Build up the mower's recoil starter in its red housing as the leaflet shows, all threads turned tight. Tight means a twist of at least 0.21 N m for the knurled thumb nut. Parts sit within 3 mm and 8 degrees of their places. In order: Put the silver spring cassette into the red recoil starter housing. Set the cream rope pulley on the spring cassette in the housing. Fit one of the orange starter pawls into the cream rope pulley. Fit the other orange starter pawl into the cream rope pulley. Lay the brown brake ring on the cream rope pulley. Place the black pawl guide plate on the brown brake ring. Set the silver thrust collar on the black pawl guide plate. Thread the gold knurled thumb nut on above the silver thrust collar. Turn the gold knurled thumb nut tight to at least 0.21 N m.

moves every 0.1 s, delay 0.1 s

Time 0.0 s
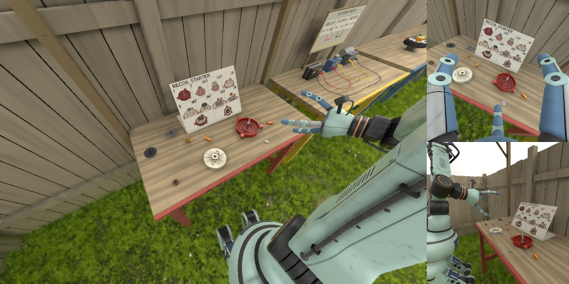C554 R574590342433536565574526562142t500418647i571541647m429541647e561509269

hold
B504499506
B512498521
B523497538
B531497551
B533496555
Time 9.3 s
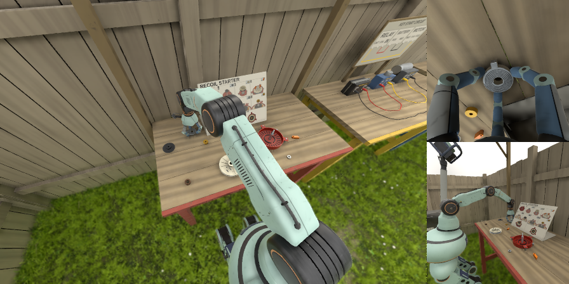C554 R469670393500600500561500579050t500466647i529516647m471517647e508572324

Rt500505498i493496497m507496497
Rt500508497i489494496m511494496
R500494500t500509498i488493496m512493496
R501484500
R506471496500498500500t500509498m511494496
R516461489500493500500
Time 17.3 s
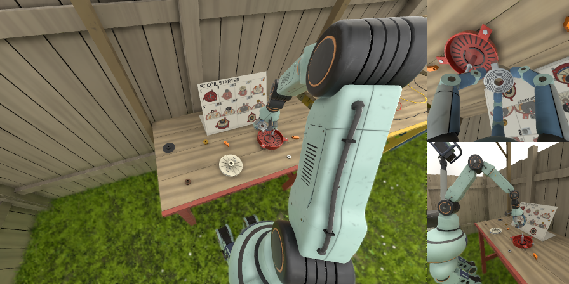C554 R572643379502599512421494560048t500468646i528516646m472516646e554526304

R544498500491481500500t500508497i487494496m511494496
R529506500496488500500
R515512500499494500500
R505510501
R501505500
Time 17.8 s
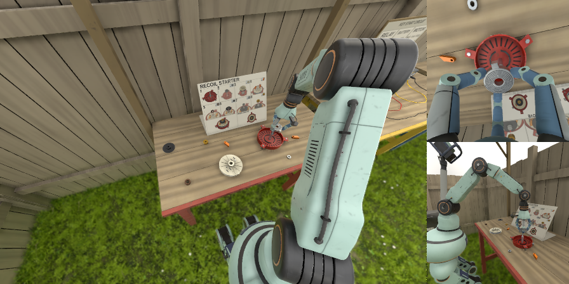C554 R589645379499600500408499539048t500469646i528516646m472516646e564534311

R499501500500500499500
hold
hold
R499501500
R498501500
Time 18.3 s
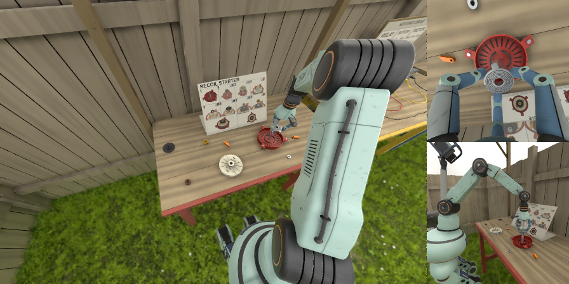C554 R589646379500600500408500539048t500469646i528516646m472516646e564534312

R497501499
R496501499
R497501500
R498502500
R499508500
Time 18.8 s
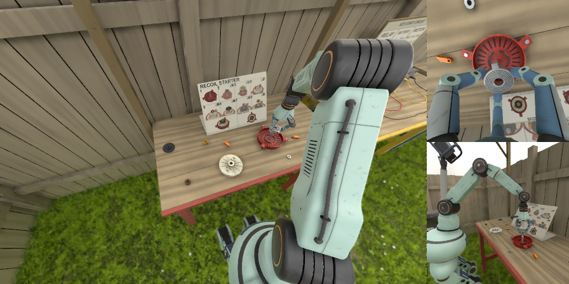C554 R587647379500600500408500539048t500469646i528516646m472516646e564534312

R500515500m512495497
R500520500
R500521500
R500520500
R500520500
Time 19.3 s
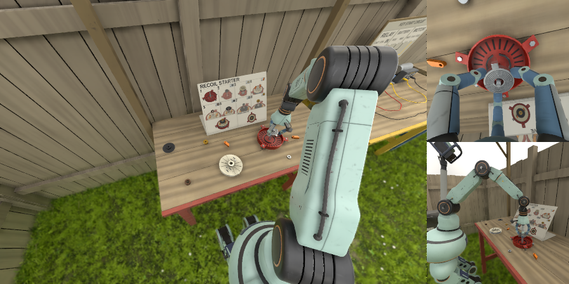C554 R587656379500600500408500539048t500469646i528516646m472516647e564538315

R500521500
R500521500
R500519500
R500516499
R500510500
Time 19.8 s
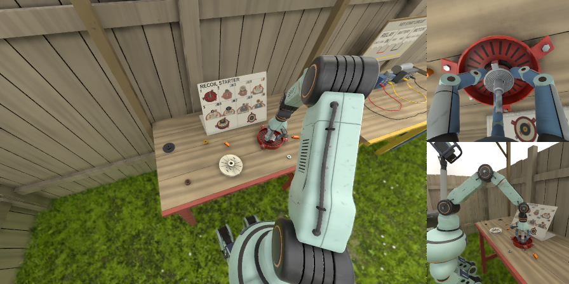C554 R587666379500600500408500539048t500469646i528516646m472516647e565544319

hold
hold
R500493500
R500485500
R500479500t500508498m513496496
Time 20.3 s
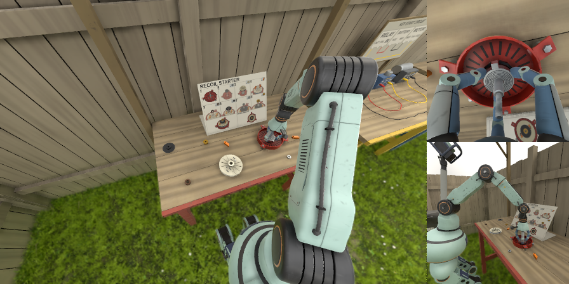C554 R587666378500600500408500539048t500469646i528516646m472516647e566544320

R500478500
R500478500
R500478500
R500479500
R500479500
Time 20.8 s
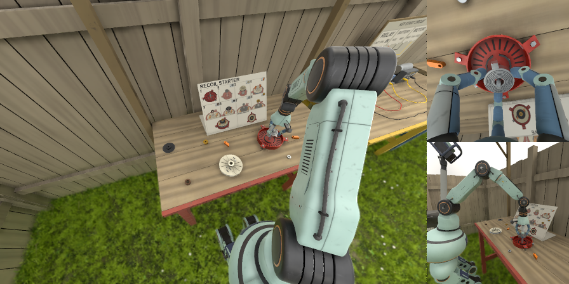C554 R587654379500600500408500539048t500469646i528516646m472517647e564538315

R500479500
R500481500
R500489500
hold
hold
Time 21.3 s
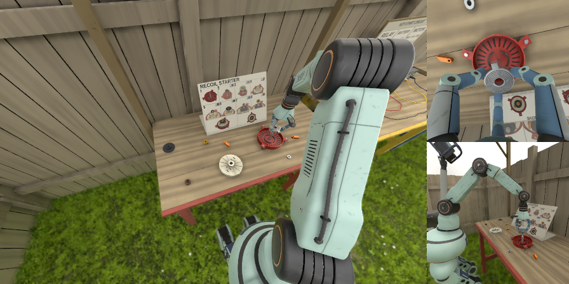C554 R587646378500600500408500539048t500469646i528516647m472517647e563534311

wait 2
R500501500i487494496m512494496
R501504500500501500500
R501512500
R500520500
R500525500
R500525500
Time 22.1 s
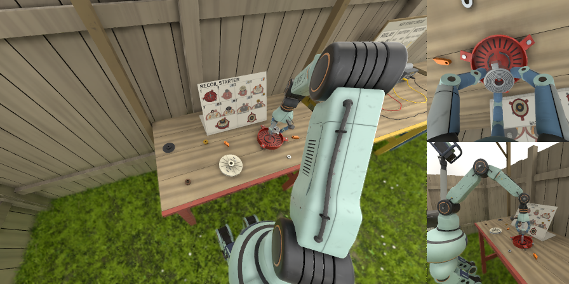C554 R588651379500600500408500540048t500469646i528516647m472516647e564536313

R500526500
R500526500
R500525500
R500521500
R500513499
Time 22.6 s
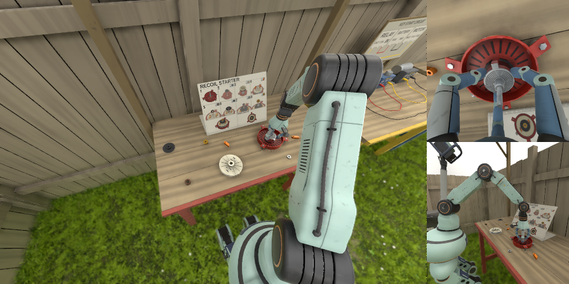C554 R587665379500600500408500540048t500469646i528516647m472516647e566543319

hold
hold
R500493500
R500484500
R500479500
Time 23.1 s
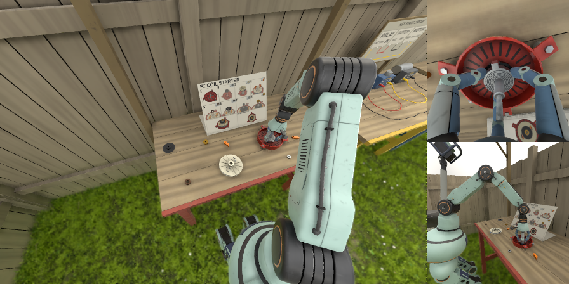C554 R587667378500600500408500540048t500469646i528516646m472516647e566544320

R500478500
R500478500
R500478500
R500479500
R500479500
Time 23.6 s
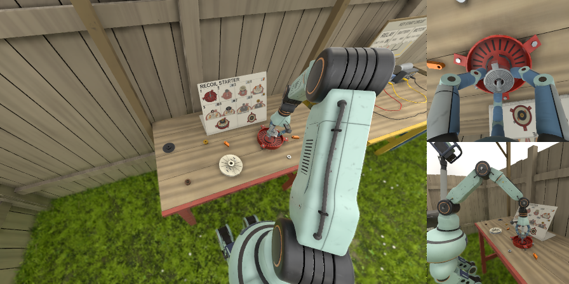C554 R587655378500600500408500540048t500469646i528517646m472516647e564538315

R500480500
R500482500
R500489500
hold
hold
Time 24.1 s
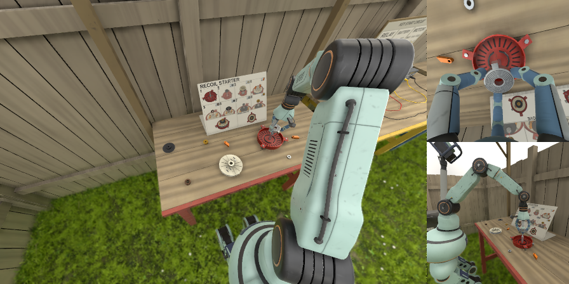C554 R587646378500600500408500540048t500469646i528517646m472516647e563534311

hold
R500501500
R500504500500499500500
R500512500
R500520500
R500525500
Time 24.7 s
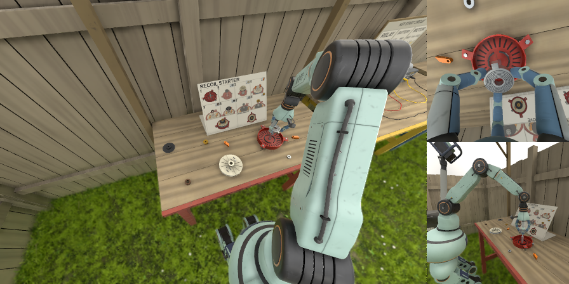C554 R587648379500600500408500539048t500469646i528517646m472516647e564535312

R500526500
R500525500
R500525500
R500524500
R500521500
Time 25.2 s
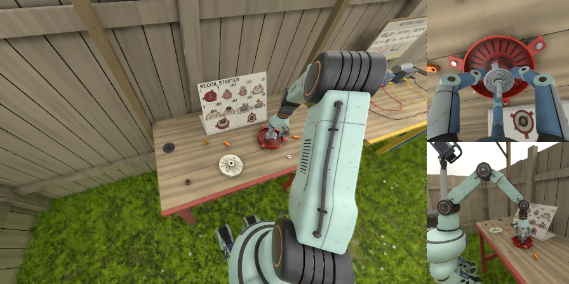C554 R587662379500600500408500539048t500469646i528517646m472516647e565542318

R500513499
hold
R500501500
hold
R500500500
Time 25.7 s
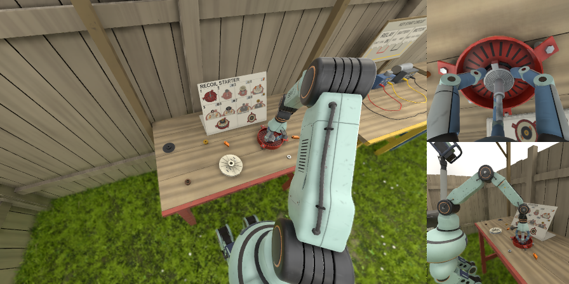C554 R587668379500600500408500539048t500469646i528516646m472516647e566545320

R500493500
R500484500
R500479500
R500478500
R500479500
